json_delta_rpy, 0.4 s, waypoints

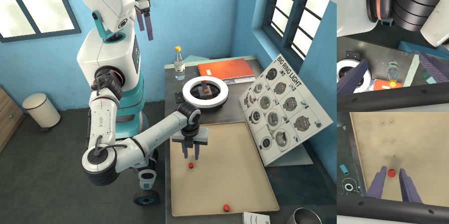R 332 -375 62, 0 1 -100, 96 -26 0, 33. L 184 222 342, 0 0 -100, -35 93 0, 128. Base. Camera 294 -822 789, -4 70 -71, 99 -6 -11

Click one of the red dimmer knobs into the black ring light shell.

{"right": {"position": {"x": -5.7, "y": -18.4, "z": -13.9}, "rotation": {"roll": -0.4, "pitch": 0.3, "yaw": 0.0}, "grip": 0.22}, "left": {"position": {"x": 0.3, "y": 0.2, "z": -0.1}, "rotation": {"roll": 0.1, "pitch": 0.0, "yaw": 0.0}}, "base": {"forward": -0.1, "left": -0.1, "turn_left": 0.0}}
